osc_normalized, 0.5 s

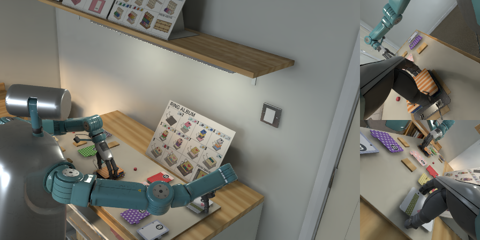R 586 -411 27, 0 1 -100, -7 100 1, 87, tips 15 -4 124, 21 98 125, 5 98 125. L 418 -11 42, 4 -2 -100, -1 100 -2, 73, tips 16 -3 125, 21 -90 126, 4 -91 126. Base. Camera -363 -1175 1005, 65 62 -44, 71 -70 8

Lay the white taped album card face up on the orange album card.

[0.000, 0.000, 0.000, 0.000, 0.000, 0.000, -0.45, 0.000, 0.053, 0.000, 0.000, -0.038, 0.000, -0.006, -0.051, 0.000, 0.001, -0.001, -0.013, 0.000, 0.000, 0.000, -0.50, 0.003, 0.038, -0.004, 0.001, -0.030, 0.001, 0.000, -0.006, 0.000, 0.000, 0.000, 0.000]
